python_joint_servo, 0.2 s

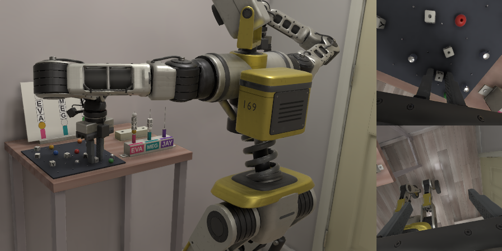R joints 110 72 -71 128 -59 115 -116, 278 -275 271, 0 0 -100, 0 -100 0, 110. L joints 93 72 -111 120 82 -74 67, 356 301 14, 0 0 -100, 29 -96 0, 24. Torso joints 378. Base. Camera -796 860 501, 75 -60 -28, -61 -79 6
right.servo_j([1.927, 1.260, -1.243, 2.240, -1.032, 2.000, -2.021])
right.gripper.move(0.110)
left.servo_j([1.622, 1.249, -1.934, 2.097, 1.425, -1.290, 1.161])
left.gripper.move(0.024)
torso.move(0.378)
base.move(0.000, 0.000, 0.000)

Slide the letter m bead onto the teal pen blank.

left.servo_j([1.623, 1.249, -1.934, 2.097, 1.426, -1.291, 1.160])
left.gripper.move(0.000)
